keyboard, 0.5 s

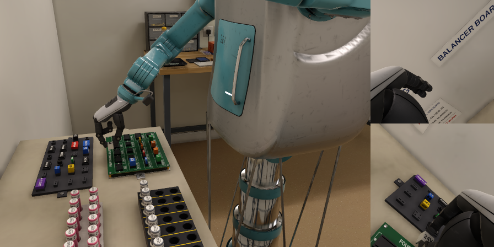R -214 394 787, -1 100 0, -97 -1 -23, 3, tips 15 34 124, 16 60 125, 7 45 63. L -291 -30 637, 0 100 0, 97 0 25, 96, tips 15 12 123, 21 -106 124, 4 -106 125. Base. Camera 476, 0 39 92, 100 0 0

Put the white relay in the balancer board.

R> d47 f17 w23 x3
